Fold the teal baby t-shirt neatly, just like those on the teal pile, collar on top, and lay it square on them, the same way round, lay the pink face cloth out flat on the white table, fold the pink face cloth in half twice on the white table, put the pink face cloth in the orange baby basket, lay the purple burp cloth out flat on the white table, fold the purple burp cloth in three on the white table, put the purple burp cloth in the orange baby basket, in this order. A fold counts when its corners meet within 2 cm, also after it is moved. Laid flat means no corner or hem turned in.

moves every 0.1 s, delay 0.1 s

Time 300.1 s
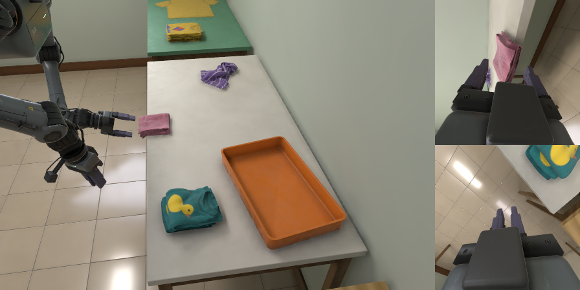C539 R412689435521597516589488455018e367570376 L409729561595528515472596495079e319658597

L514510503
L514504502
L513501502
L513500502
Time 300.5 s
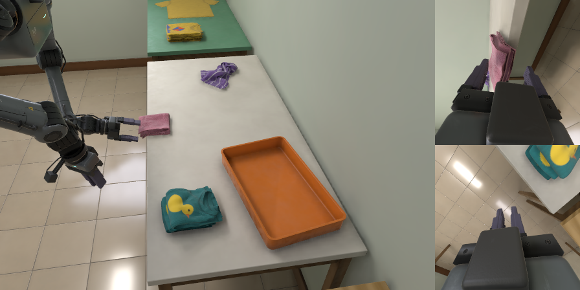C539 R412689435521597516589488455018e367570376 L414734562595526515475597496079e324660592

L512500502
L511500502
L510500501
L509500501
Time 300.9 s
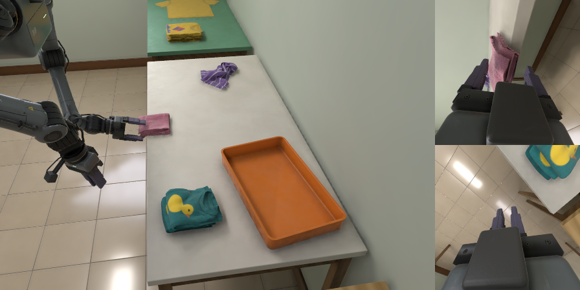C539 R412689435521597516589488455018e367570376 L419734563595526515474597496079e326660592

L508500501
L506500501
L503500501
hold
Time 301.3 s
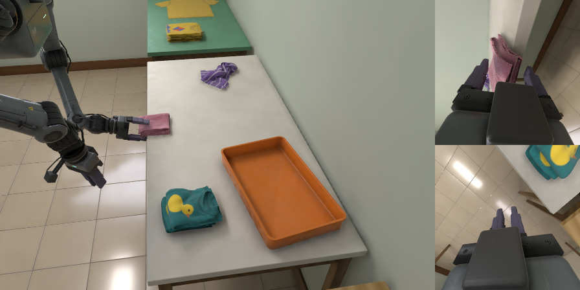C539 R412689435521597516589488455018e367570376 L423734563595526515474597496079e328660592

hold
L500497500
L500493500
L500488500
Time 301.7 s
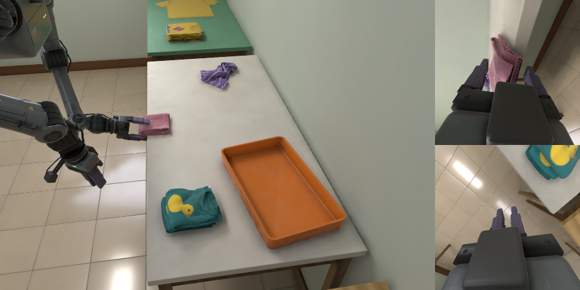C539 R412689435520597516589488455018e367570376 L423733563595526515474597496079e328660592

L500486500
L500488500
L500491500
L500495500
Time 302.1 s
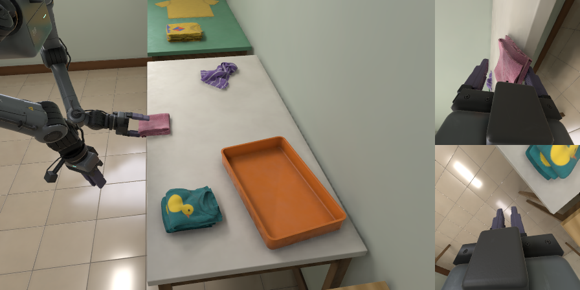C539 R412689435520597516589488455018e367570376 L423728563595526515474597496079e327660596

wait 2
L500500500500500500495
L500500500
L499501500
L499502499
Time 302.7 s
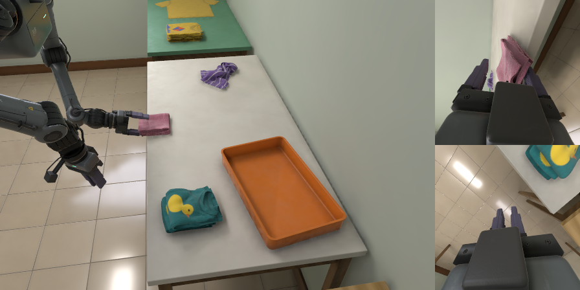C539 R412689435520597516589488455018e367570376 L423727563595526515474597496079e326659597

L499502499
L500502500500500500495
L499503501
L499504500500500500495
